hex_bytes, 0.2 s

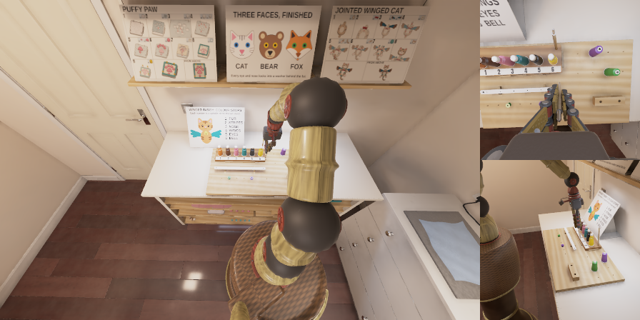R 169 726 635, 1 99 13, 100 -1 -2, 6. Base. Camera 1812, 0 80 61, 100 0 0

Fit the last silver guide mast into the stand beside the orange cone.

8C95C37D67F2838801FFA800800800
